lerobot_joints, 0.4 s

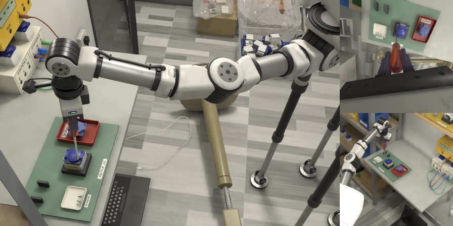R joints -19 98 68 37 -76 -103 163, 945 19 257, 10 -1 -100, 1 -100 1, 22. Torso joints 677. Base. Camera 883 662 1066, -18 -59 -79, -96 29 0
{"j1.pos": -19.3, "j2.pos": 97.6, "j3.pos": 68.1, "j4.pos": 36.5, "j5.pos": -75.8, "j6.pos": -103.5, "j7.pos": 163.2, "grip.pos": 20, "t1.pos": 677.5, "forward.pos": 0.0, "left.pos": 0.0, "turn_left.pos": 0.0}

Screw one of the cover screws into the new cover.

{"j1.pos": -19.0, "j2.pos": 97.9, "j3.pos": 67.0, "j4.pos": 36.1, "j5.pos": -74.8, "j6.pos": -104.1, "j7.pos": 152.7, "grip.pos": 0, "t1.pos": 677.4, "forward.pos": 0.0, "left.pos": 0.0, "turn_left.pos": 0.0}
